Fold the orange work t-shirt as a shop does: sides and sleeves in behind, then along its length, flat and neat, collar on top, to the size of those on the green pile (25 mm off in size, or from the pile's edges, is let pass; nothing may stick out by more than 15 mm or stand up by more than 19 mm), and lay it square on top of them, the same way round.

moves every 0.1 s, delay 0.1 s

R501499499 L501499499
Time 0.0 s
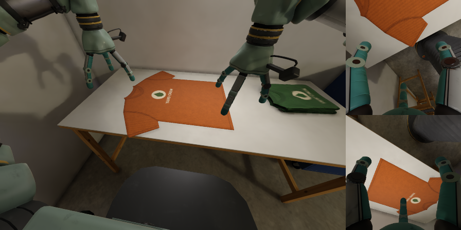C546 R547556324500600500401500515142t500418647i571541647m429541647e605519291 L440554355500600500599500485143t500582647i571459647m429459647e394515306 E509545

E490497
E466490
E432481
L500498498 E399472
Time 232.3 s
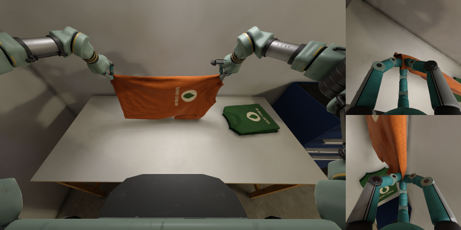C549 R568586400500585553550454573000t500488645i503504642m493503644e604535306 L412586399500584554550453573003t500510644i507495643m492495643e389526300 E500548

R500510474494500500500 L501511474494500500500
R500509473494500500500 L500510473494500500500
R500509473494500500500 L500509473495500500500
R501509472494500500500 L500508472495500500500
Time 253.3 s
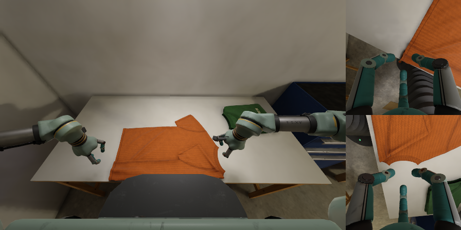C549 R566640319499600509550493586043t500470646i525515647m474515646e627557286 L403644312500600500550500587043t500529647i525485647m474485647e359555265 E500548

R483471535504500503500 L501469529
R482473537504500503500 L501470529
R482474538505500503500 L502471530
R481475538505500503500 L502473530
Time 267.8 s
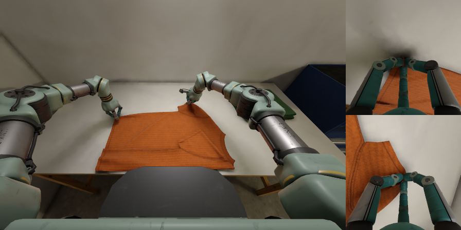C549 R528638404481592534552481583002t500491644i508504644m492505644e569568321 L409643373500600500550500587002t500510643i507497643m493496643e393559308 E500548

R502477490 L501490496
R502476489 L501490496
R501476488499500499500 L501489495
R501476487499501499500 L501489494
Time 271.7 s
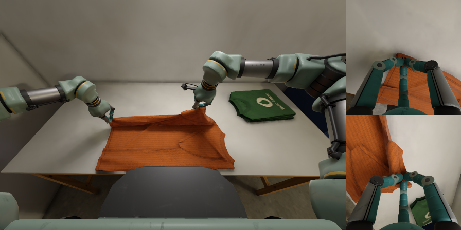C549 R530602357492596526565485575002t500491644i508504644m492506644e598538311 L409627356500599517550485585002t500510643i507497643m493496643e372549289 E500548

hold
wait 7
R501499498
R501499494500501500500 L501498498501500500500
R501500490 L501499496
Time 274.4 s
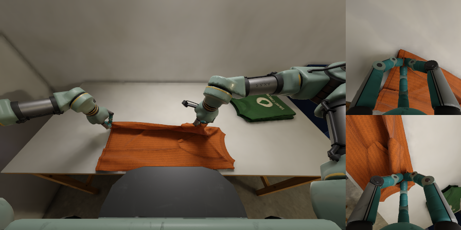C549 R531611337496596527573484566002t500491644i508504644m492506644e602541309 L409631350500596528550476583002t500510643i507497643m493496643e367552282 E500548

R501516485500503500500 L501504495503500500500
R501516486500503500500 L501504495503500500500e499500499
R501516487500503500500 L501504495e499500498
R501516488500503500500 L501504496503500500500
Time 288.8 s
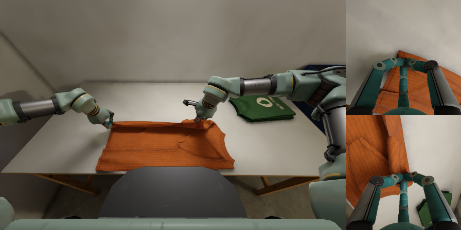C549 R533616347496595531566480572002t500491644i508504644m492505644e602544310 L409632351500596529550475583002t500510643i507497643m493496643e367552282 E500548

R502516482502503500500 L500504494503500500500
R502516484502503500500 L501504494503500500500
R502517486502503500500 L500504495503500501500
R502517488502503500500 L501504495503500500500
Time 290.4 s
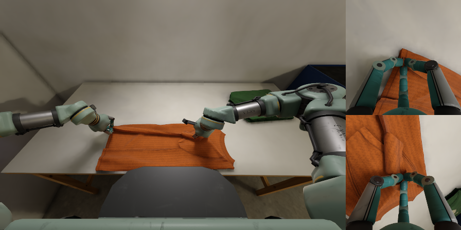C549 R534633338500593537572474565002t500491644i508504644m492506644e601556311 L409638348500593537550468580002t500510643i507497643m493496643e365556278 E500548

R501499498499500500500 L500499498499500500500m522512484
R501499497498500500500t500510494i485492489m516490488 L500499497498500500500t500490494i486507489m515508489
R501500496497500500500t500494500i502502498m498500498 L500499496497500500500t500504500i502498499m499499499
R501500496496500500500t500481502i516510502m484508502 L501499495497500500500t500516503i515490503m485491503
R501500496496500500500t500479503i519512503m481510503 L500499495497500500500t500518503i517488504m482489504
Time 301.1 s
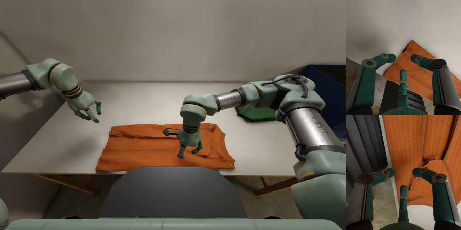C549 R513624307497599488558512581046t500469646i527516647m474515647e584555319 L403610344501600506533494594039t500527647i524486646m476486646e367540281 E500548

R478489500502524498500 L505504501503491499500
R476488500502524498500 L505502501503491499500
R475488501503524498500 L505502502503491499500m500501500
R475490501503523498500 L505502502503491499500t500496499i495503499m505503499
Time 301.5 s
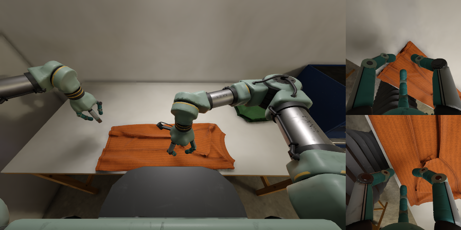C549 R505620307497600491578508563046t500469646i527516647m474515647e577555321 L404611345501600509524491597039t500528647i524486646m477486646e367542280 E500548

R475491501503523498500 L505502501503492500500t500499500i500500501m500501500
R474492501503522498500 L506502501503492500500i500500501
R473493502503522499500 L505503501503492500500i501499500
R473494502503521499500 L505502501502493499500
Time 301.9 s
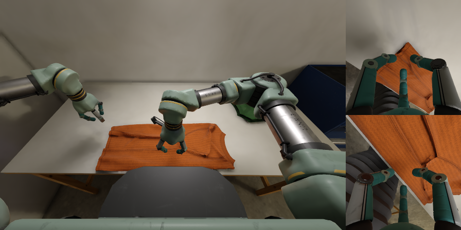C549 R497617308497600495591504540046t500469646i527516647m474515647e567555323 L406613346501599512514488598036t500526646i523487647m478488646e367543281 E500548

R474495502502520499500 L505502501502493499500
R475496502502518498500 L505501501502494499500
R476496503502517498500 L504502501502494500500
R478497503502516499500 L503501500502495500500
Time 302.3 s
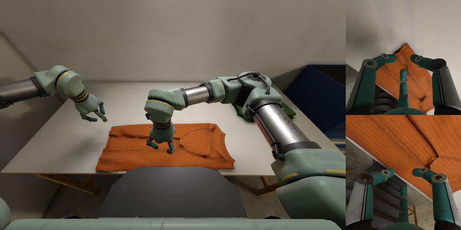C549 R488616309498600498598502518046t500469646i527516647m474515647e558555324 L407614347500599515506485599037t500526647i523487646m477487646e367544281 E500548

R480497502502514499500 L503501500502495500500
R487498501501510500500
R493499500501505500500
hold
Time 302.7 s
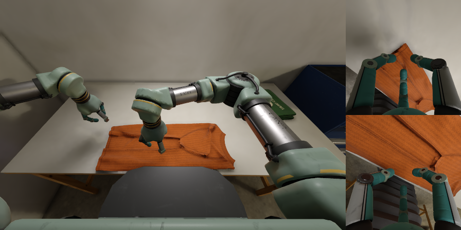C549 R481615310500600500600500502046t500469646i527516647m474515647e550555324 L408615348500599517500483599037t500526647i523487646m477487646e367544281 E500548

hold
hold
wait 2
L502498499 B500501500
L504498499 B500502500
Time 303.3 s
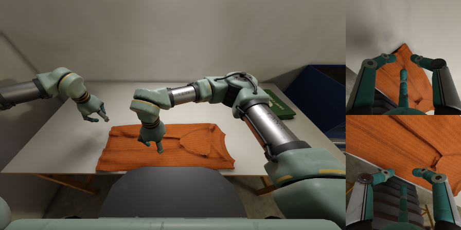C549 R480615310500600500600500500046t500469646i527516647m474515647e549555324 L408615348500599517500483599037t500526647i523487646m477487646e367545281 E500548

L505498500 B499503500
L506499500 B499504500
L507499500 B499506500
L509498500 B499507500
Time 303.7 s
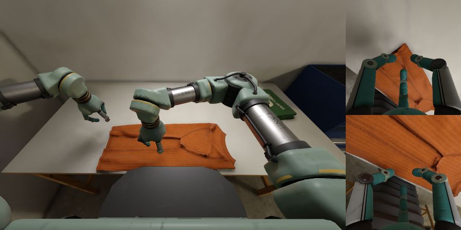C549 R480615310500600500600500500046t500469646i527516647m474515647e549555324 L409615348500599517500483599037t500526647i523487646m477487646e368544282 E500548

L510499501 B498507500
L511498501 B498508500
L513498501 B498509500
L514498502 B498510500
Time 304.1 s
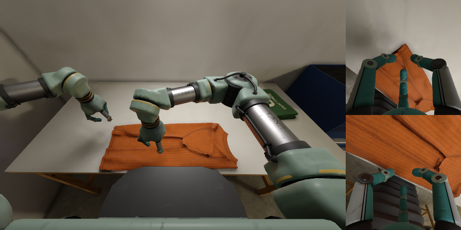C549 R480615310500600500600500500046t500469646i527516647m474515647e549555324 L412615348500599517500483599037t500526647i523487646m477487646e369544284 E500548

L515499502 B497511500
L516499502 B497512500
L517499502 B497513500
L517498502 B498514500
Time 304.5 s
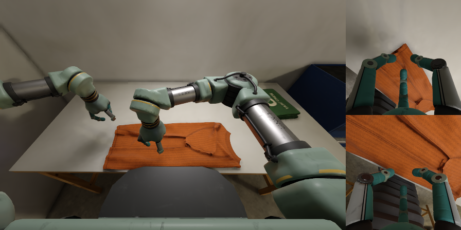C549 R480615310500600500600500500046t500469646i527516647m474515647e549555324 L416615349500599517500483599037t500526647i523487646m477487646e371544287 E500548

L519498503 B497514500
L519498503 B497515500
L521498503 B497515500
L521498503 B497516500
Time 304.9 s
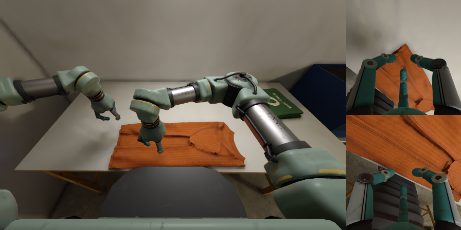C549 R480615310500600500600500500046t500469646i527516647m474515647e549555324 L422615350500599517500483599037t500526647i523487646m477487646e374544290 E500548

L522499504 B496516500
L522498504 B496517500
L522498503 B496517500
L523498503 B496517500
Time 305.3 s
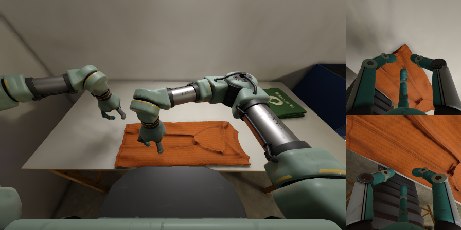C549 R480615310500600500600500500046t500469646i527516647m474515647e549555324 L429615352500599517500483599037t500526647i523487646m477487646e378544295 E500548

L523499503e517497516 B496517500
L524499503 B497517500
L524499504 B497518500
R501498499 L523498504 B496518500
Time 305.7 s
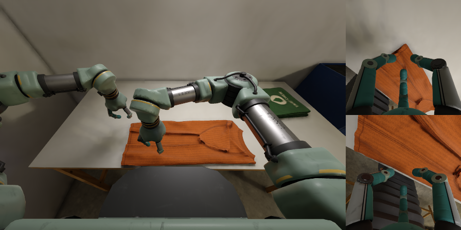C549 R480615310500600500600500500046t500469646i527516647m474515647e549555324 L436615354500599517500483599037t500526647i523487646m477487646e383543300 E500548

L523498504 B496517500
L523498503 B496517500
L524498503 B496517500
L523499503 B496517500
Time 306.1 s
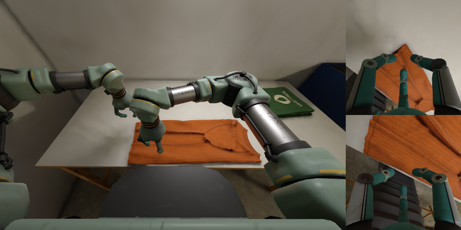C549 R480615310500600500600500500046t500469646i527516647m474515647e549555324 L443614355500599517500483599037t500526647i523487646m477487646e388542304 E500548

L521499503 B497516500
L521499503 B497515500
L521498504 B497515500
L521498503 B497515500
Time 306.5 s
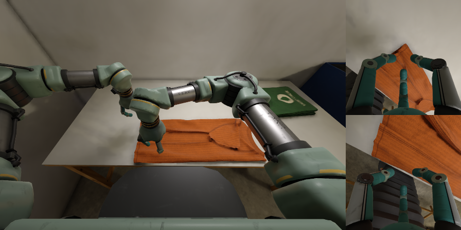C549 R480615310500600500600500500046t500469646i527516647m474515647e549555324 L450615356500599517500483599037t500526647i523487646m477487646e393543308 E500548

L520498503 B497514500
L518499502 B497513500
L518498502 B497513500
L517498502 B497512500
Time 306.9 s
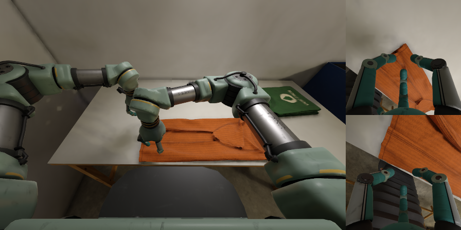C549 R480615310500600500600500500046t500469646i527516647m474515647e549555324 L456615358500599517500483599037t500526647i523487646m477487646e398543311 E500548

L515498502 B497511500
L514499502 B498510500
L513499501 B498509500
L512499501 B498508500
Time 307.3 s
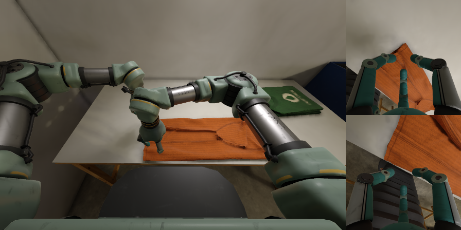C549 R480615310500600500600500500046t500469646i527516647m474515647e549555324 L461614359500599517500483599037t500526647i523487646m477487646e402543314 E500548

L511499501 B499507500
L509498500 B499506500
L508499501 B499505500
L507498500 B499504500
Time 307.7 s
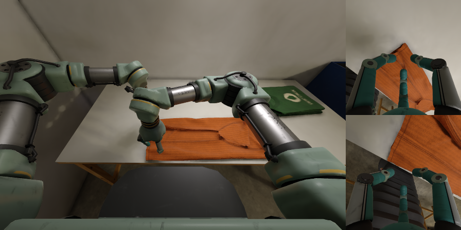C549 R480615310500600500600500500046t500469646i527516647m474515647e549555324 L465614360500599517500483599037t500526647i523487646m477487646e405543315 E500548

B499503500
L504498499 B499502500
hold
hold
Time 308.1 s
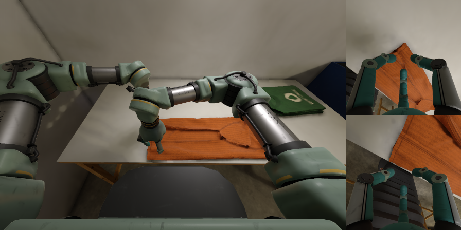C549 R480615310500600500600500500046t500469646i527516647m474515647e549555324 L466614360500599517500483599037t500526647i523487646m477487646e406543315 E500548

hold
R503499498 L503502498499505500500t500499500i499501500m501500500
R505499497 L504505498497511500500t500497499i497502499m504502499
R507500496 L506508497496515500500t500499500i499501500m501500500
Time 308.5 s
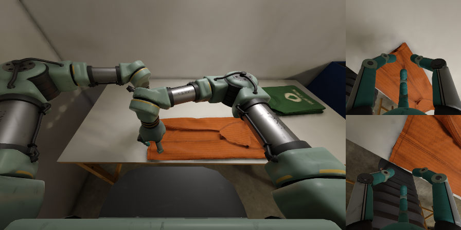C549 R480615310500600500600500500046t500469646i527516647m474515647e549555324 L467614360500599517501483599037t500526647i523487646m477487646e406543316 E500548

R508500496 L507509497496516500500t500497499i497502499m503502499
R509501495 L508510497496517500500t500500501i501500501m499499501
R510501495 L507511497496517501500
R511501494 L507513496495517501500m499499501
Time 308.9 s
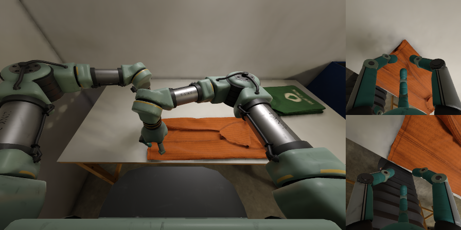C549 R482615309500600500600500500046t500469646i527516647m474515647e551555324 L468618359502599512518488598032t500524646i520488646m479488646e408545316 E500548

R511500494 L507514496495516500500t500501500
R511500494 L507514497496517500500
R512501494 L507514497496517500500
R512501494 L506515498496517500500
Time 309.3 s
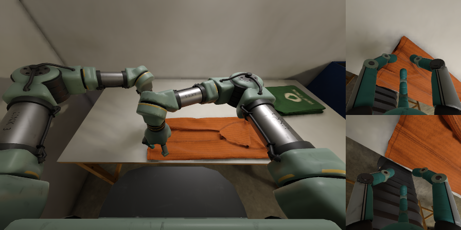C549 R485616307500600500600500500046t500469646i527516647m474515647e553556324 L470623358504600506537493593034t500525647i522488647m478487647e410547318 E500548

R512501494 L506516497496516500500
R512501494 L505516498496516500500
R511501494 L505516498496516500500
R511501494 L504515498495517501500
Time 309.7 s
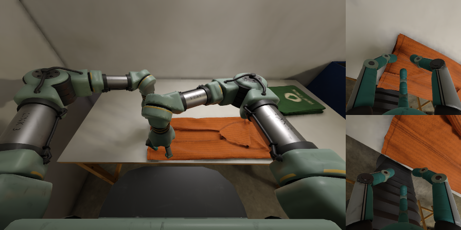C549 R489616306500600500600500500046t500469646i527516647m474515647e556556324 L472628357504600500554497584035t500525647i522488647m478487647e413550319 E500548

R510500495 L504515498496517501500
R510500495 L504515498496517500500
R509500495 L503514499496516500500
R508501495 L502514499495516500500
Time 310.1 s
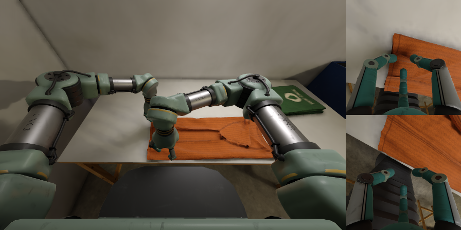C549 R492617304500600500600500500046t500469646i527516647m474515647e559557324 L473634357503600494569502573035t500525647i522488647m478487647e417553320 E500548

R507500496 L502513499495517500500
R505500497 L502512499496517500500
L502510498496516500500
L501506496498511501500
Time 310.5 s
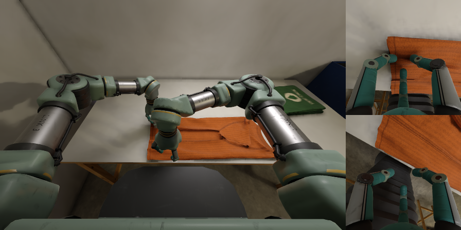C549 R495617303500600500600500500046t500469646i527516647m474515647e561557324 L474639357502599488581505558035t500525647i522488647m478487647e421556321 E500548

L500503493
L501501490500502500500
L500500488
L500500487
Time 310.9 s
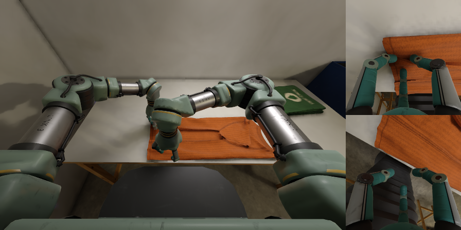C549 R495618303500600500600500500046t500469646i527516647m474515647e561557324 L474641355500599486587507550035t500525647i522488647m478487647e423557322 E500548

L500500486
L500500485
L500499484
L501499483
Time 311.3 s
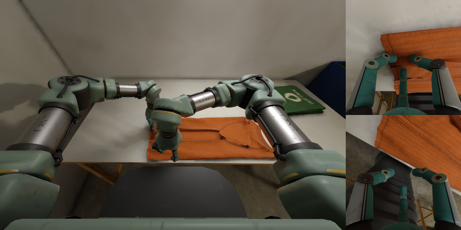C549 R495618303500600500600500500046t500469646i527516647m474515647e561557324 L474641351500599486587507550035t500525647i522488647m478487647e420557321 E500548

L501499483
L500499483i500499500
L500499483
L500498482
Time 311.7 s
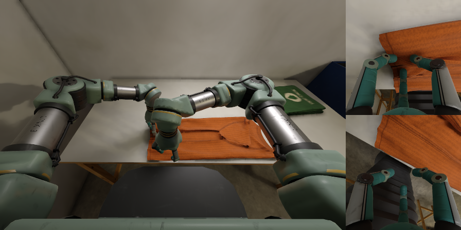C549 R495618303500600500600500500046t500469646i527516647m474515647e561557324 L474641346500599487587507550035t500525647i522488647m478487647e418556320 E500548

L500496482i500499500
L500494483
L500491486
L500490490
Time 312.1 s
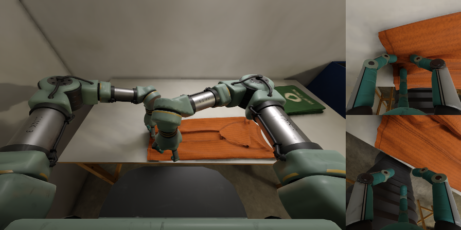C549 R495618303500600500600500500046t500469646i527516647m474515647e561557324 L474641341500599487587507550035t500525647i521487647m478487647e415556320 E500548

L500488495
L500488498
L500487501
L499487502
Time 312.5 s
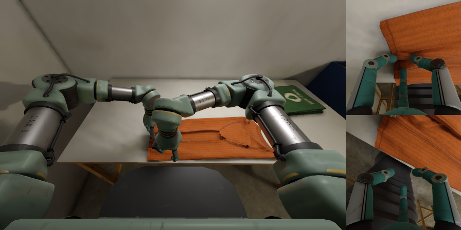C549 R495618303500600500600500500046t500469646i527516647m474515647e561557324 L474637339500599486587507550035t500525647i522487647m478487647e414554319 E500548

L498486504i500501500
L497486505
L497486506
L498487507
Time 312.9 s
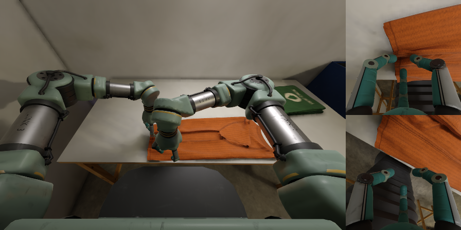C549 R495618303500600500600500500046t500469646i527516647m474515647e561557324 L473633340500599486587507550035t500525647i522488647m478487647e413551319 E500548

L498487507
L499491505
hold
hold
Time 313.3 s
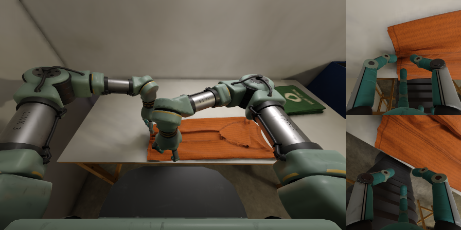C549 R495618303500600500600500500046t500469646i527516647m474515647e561557324 L472630343500599486587507550034t500525647i522488647m478487647e413549319 E500548

hold
L498499502501495501500t500504500i504498500m496498500
L495500505502490501500i504497500
L493502508503485501500
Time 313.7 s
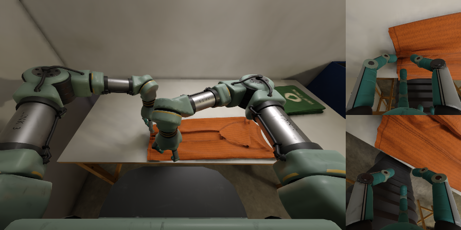C549 R495618303500600500600500500046t500469646i527516647m474515647e561557324 L472629343500599487585507552038t500527647i523487647m477487647e413548319 E500548

L491504509503484501500
L491505509503483501500
L491506509503483501500
L493506509504483501500
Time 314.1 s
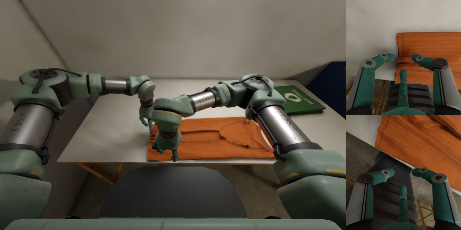C549 R495618303500600500600500500046t500469646i527516647m474515647e561557324 L469631347501599490574506567043t500529647i525485647m475485647e411550318 E500548

L494507508504484501500
L496508507504484502500
L498509504503484502500
L500511503504484502500
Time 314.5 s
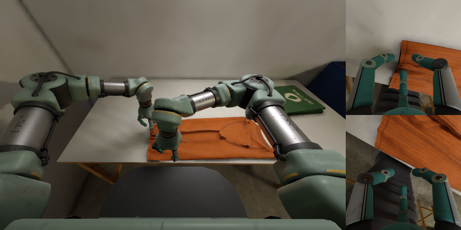C549 R495618303500600500600500500046t500469646i527516647m474515647e561557324 L467634350501600494561504580043t500529647i526485647m475485647e410552318 E500548

L501511502504484501500
L501513502504484501500
L500513501503484501500
L500513501502488501500
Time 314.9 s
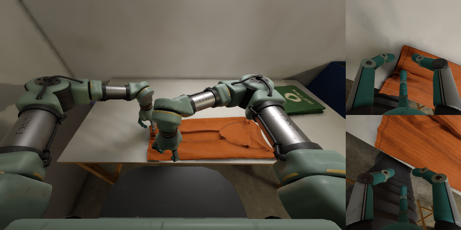C549 R495618303500600500600500500046t500469646i527516647m474515647e561557324 L467638351500600498545501589043t500529647i526485647m475485647e410555318 E500548

L501513500
L501512500
L501511499
L500507499
